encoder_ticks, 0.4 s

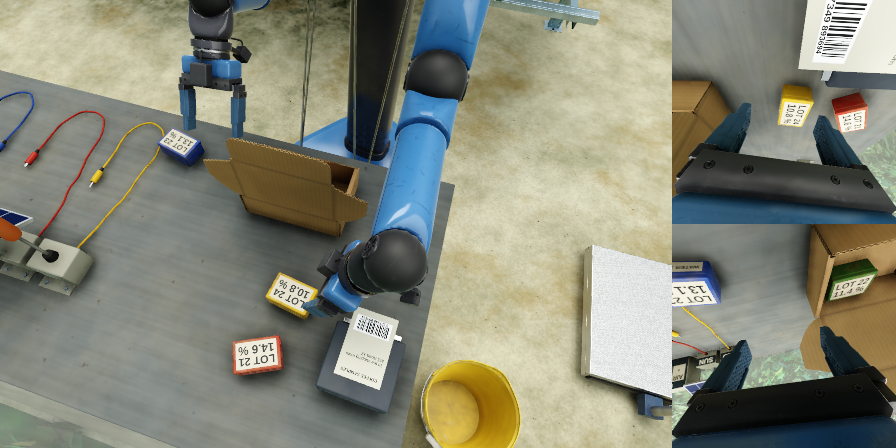R joints -17 -9 130 0 -81 7, 474 -96 949, 61 19 -77, -20 98 8, 90. L joints 12 36 64 26 -101 -97, 639 233 899, 4 -42 -90, 100 0 5, 83. Torso joints 694. Base. Camera 810 343 1537, -39 -21 -90, -46 89 0
1858,1941,3524,2052,1128,2124,90,2179,2452,2779,2339,897,939,83,694,0,0,2048

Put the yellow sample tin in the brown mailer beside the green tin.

1855,1941,3523,2047,1129,2127,90,2150,2525,2603,2343,981,951,83,694,0,0,2048
